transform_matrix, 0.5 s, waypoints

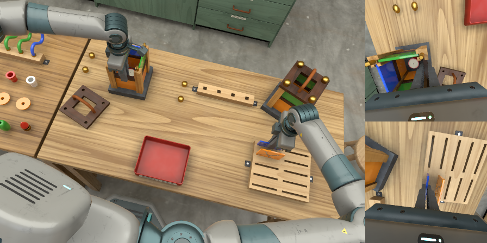R 509 -524 52, 0 0 -100, -100 1 0, 5. L 615 77 122, 0 0 -100, -100 -3 0, 13. Base. Camera 74 -196 1053, 41 2 -91, 22 -97 8
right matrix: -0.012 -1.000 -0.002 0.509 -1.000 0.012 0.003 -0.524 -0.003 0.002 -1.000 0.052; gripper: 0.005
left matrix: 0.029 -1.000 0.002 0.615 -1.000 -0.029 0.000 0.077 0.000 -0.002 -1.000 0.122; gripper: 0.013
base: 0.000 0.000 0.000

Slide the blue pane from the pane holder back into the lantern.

right matrix: -0.012 -1.000 -0.001 0.508 -1.000 0.012 0.003 -0.525 -0.003 0.001 -1.000 0.052; gripper: 0.000
left matrix: 0.029 -1.000 -0.002 0.615 -1.000 -0.029 -0.001 0.077 0.001 0.002 -1.000 0.121; gripper: 0.036
base: 0.000 -0.001 0.000
